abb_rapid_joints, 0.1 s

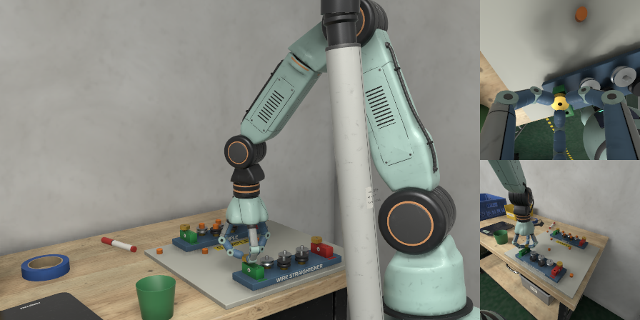R joints -23 7 128 -5 37 169, 314 141 62, 0 0 -100, -78 -62 0, 21, tips 0 -18 131, 16 9 132, -17 9 132. Torso joints 271. Base. Camera -599 803 509, 80 -57 -19, -58 -81 -2
MoveAbsJ [-23.4,7.4,128.4,-5.0,36.9,168.8], vmax, fine, tool0;
g_MoveTo 20.9;
Set_thumb [0.0,-17.8,131.5];
Set_index [16.0,8.6,132.1];
Set_middle [-17.1,9.2,131.9];
Set_torso [271.1];
Set_base [0.0,0.0,0.0];

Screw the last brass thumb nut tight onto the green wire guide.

MoveAbsJ [-23.3,7.6,128.3,-5.0,36.9,165.1], vmax, fine, tool0;
g_MoveTo 25.0;
Set_thumb [0.0,-21.4,131.5];
Set_index [18.6,10.2,132.1];
Set_middle [-19.7,10.8,132.0];
Set_base [-0.1,-0.2,0.0];
